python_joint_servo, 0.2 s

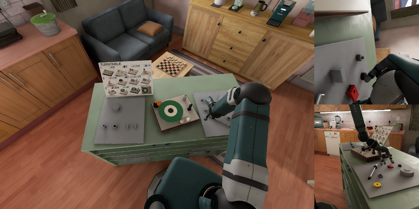R joints -14 66 98 -37 -49, 670 134 51, 50 -35 -79, 63 78 6, 29, tips 15 16 124, 15 77 126, 6 44 74. Torso joints 806. Base. Head 32 58. Camera -1 210 903, 45 28 -85, 53 -85 0
arm.servo_j([-0.240, 1.159, 1.708, -0.652, -0.856])
arm.gripper.move(0.029)
arm.move_thumb(0.015, 0.016, 0.124)
arm.move_index(0.015, 0.077, 0.126)
arm.move_middle(0.006, 0.044, 0.074)
torso.move(0.806)
base.move(0.000, 0.000, 0.000)
head.move(0.558, 1.012)

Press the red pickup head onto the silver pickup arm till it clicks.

arm.servo_j([-0.244, 1.171, 1.699, -0.657, -0.936])
arm.move_index(0.015, 0.078, 0.126)
head.move(0.561, 1.012)
